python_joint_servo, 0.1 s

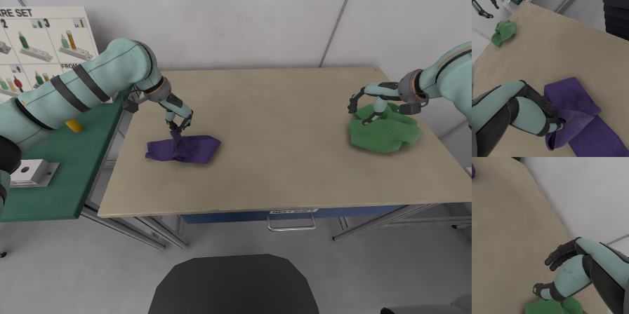R joints 28 70 -1 113 99 -93 40, 487 -349 282, 0 0 -100, 94 34 0, 33, tips 12 17 104, 18 62 105, 4 62 106. L joints 72 49 -53 91 120 -97 -5, 511 138 223, -2 28 -96, -6 96 28, 0, tips 13 -28 105, 18 -39 105, 4 -39 105. Torso joints 238. Base. Head -3 49. Camera 138 -5 631, 55 -3 -83, -5 -100 1
right.servo_j([0.487, 1.221, -0.022, 1.974, 1.729, -1.616, 0.692])
right.gripper.move(0.033)
right.move_thumb(0.012, 0.017, 0.104)
right.move_index(0.018, 0.062, 0.105)
right.move_middle(0.004, 0.062, 0.106)
left.servo_j([1.249, 0.863, -0.924, 1.588, 2.089, -1.694, -0.084])
left.gripper.move(0.000)
left.move_thumb(0.013, -0.028, 0.105)
left.move_index(0.018, -0.039, 0.105)
left.move_middle(0.004, -0.039, 0.105)
torso.move(0.238)
base.move(0.000, 0.000, 0.000)
head.move(-0.051, 0.849)

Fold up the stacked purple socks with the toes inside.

right.servo_j([0.485, 1.221, -0.020, 1.975, 1.730, -1.615, 0.691])
right.move_thumb(0.012, 0.017, 0.105)
right.move_middle(0.004, 0.063, 0.105)
left.servo_j([1.369, 0.726, -1.049, 1.515, 2.043, -1.765, 0.060])
left.move_thumb(0.015, -0.056, 0.093)
left.move_index(0.015, -0.023, 0.096)
left.move_middle(0.004, -0.029, 0.100)
head.move(-0.052, 0.852)
